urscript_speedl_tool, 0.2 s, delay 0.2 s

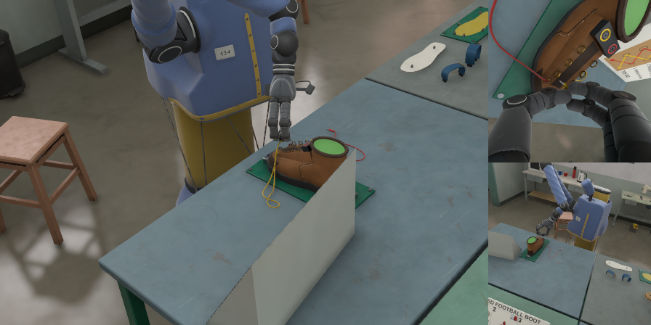R 12 1000 1449, -10 82 -56, -16 -57 -81, 0, tips 0 -8 159, 15 7 160, -15 5 159. Base. Camera 1911, -5 59 80, 100 9 0

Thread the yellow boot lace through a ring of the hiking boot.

speedl(in_tool([0.000, -0.005, -0.001, 0.00, 0.00, 0.00]), a=5)
rq_move(254)
set_thumb([0.000, 0.000, 0.000])
set_index([0.000, 0.000, 0.000])
set_middle([0.000, 0.000, 0.000])
set_base([0.000, 0.000, 0.00])
